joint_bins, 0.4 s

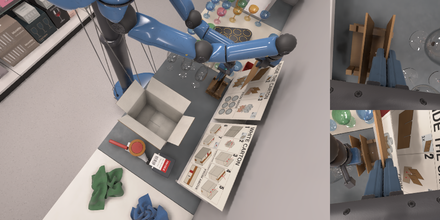R joints -6 66 52 17 -105 121, 760 -85 431, 17 30 -94, 94 -33 6, 6. L joints -19 48 40 16 -88 89, 638 -44 163, -9 -26 -96, -94 33 0, 6. Torso joints 758. Base. Camera 330 -697 1105, 0 33 -94, 97 23 7

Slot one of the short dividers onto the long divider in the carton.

128 129 126 128 129 128 0 129 105 226 132 77 143 0 128 128 128 128
